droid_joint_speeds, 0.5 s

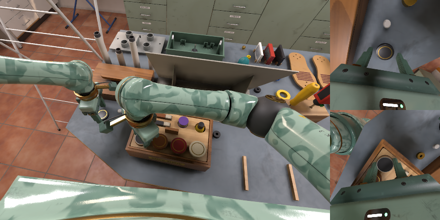R joints 63 -2 -84 98 101 -119 1, 306 99 92, -7 7 -99, 71 70 0, 43. L joints 90 53 -119 103 96 -68 -8, 420 293 22, -2 0 -100, -99 -15 2, 67. Torso joints 351. Base. Head 6 59. Camera 129 7 571, 51 5 -86, 10 -100 0

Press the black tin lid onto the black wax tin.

[0.00, 0.00, 0.00, 0.00, 0.00, 0.00, 0.00, 0.66, -0.03, -0.02, 0.00, -0.04, -0.01, 0.03, -0.02, 0.65, 0.000, 0.000, 0.000, 0.000, 0.00, 0.00]
